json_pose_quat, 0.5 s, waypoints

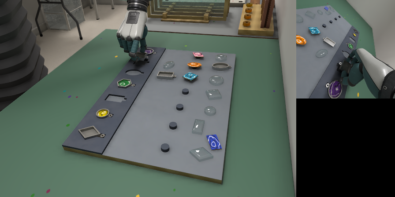R 505 -243 29, -1 0 -100, -50 -87 0, 20, tips 17 23 107, 17 70 108, 6 45 65, -10 42 57, -22 41 52. Base. Camera 414 -938 380, 12 80 -59, 98 -20 -8
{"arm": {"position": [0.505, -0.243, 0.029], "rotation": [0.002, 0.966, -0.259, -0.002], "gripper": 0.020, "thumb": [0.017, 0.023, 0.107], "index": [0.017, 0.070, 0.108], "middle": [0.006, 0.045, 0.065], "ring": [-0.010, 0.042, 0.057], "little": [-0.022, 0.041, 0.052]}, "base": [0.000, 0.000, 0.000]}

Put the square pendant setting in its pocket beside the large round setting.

{"arm": {"position": [0.504, -0.243, 0.016], "rotation": [0.003, 0.966, -0.259, 0.001], "gripper": 0.004, "thumb": [0.017, 0.025, 0.105], "index": [0.017, 0.066, 0.106], "middle": [0.007, 0.045, 0.065]}}
